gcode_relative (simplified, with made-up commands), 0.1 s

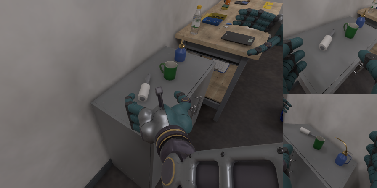R 615 -291 268, 81 59 -7, 56 -72 40, 202, tips 0 -119 232, 37 116 235, 0 116 235, -37 116 235. L 776 329 182, 64 -67 -37, -68 -72 13, 149, tips 0 94 233, 37 -83 235, 0 -83 235, -37 -83 235. Camera 549 698 636, 45 -56 -69, -80 -60 -3

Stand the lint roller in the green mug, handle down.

T2 G91 G1 X12.7 Y-16.5 Z-4.0 A3.4 B0.8 C-0.8 S130.5
T2 M100 (thumb) 0.0 -2.7 -0.1
T2 M100 (index) 0.0 3.3 0.0
T2 M100 (middle) 0.0 3.3 0.0
T2 M100 (ring) 0.0 3.3 0.0
